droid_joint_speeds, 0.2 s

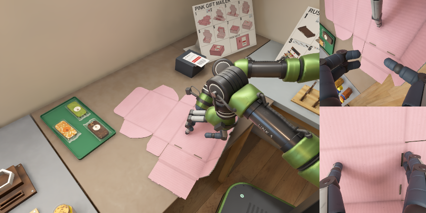R joints -19 1 79 38 -63 91, 480 -33 17, 20 -2 -98, 3 -100 2, 126, tips 0 -76 145, 12 74 147, -12 74 147. L joints -21 -10 109 10 -106 35, 421 103 117, 48 4 -88, -85 -23 -48, 44, tips 0 30 129, 12 -31 131, -12 -31 131. Torso joints 783. Base. Camera 302 547 692, 36 -59 -72, -85 -53 1

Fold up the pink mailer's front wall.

[0.00, 0.00, 0.00, 0.00, 0.00, 0.00, 0.07, 0.000, 0.000, 0.000, 0.000, 0.000, 0.000, 0.000, 0.000, 0.000, 0.31, 0.20, -0.29, 0.40, 0.02, 0.37, 0.64, 0.000, 0.000, 0.000, 0.000, 0.000, 0.000, 0.000, 0.000, 0.000, 0.000, 0.000, 0.000, 0.00]
